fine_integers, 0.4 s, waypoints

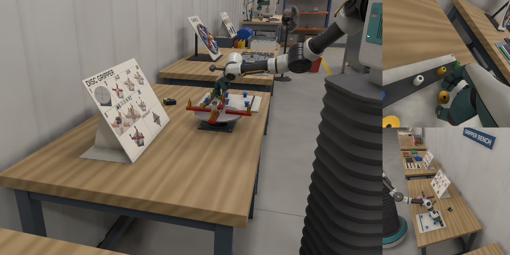R 377 -727 844, 0 0 -100, 23 -97 0, 37, tips 15 21 124, 24 73 125, 6 73 125, -10 40 66, -22 39 59. Base. Camera 680 933 1327, -8 -93 -36, -100 9 1
37694,-72682,84447,31177,3567,45,3749,1460,2054,12388,2363,7284,12515,614,7321,12520,-989,4035,6580,-2171,3869,5912,0,0,0

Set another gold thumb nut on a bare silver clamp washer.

37679,-72573,84402,31245,3570,1,2882,1460,2454,12388,2363,6884,12515,614,6821,12520,-996,4023,6497,-2133,3878,5897,-6,-2,-2
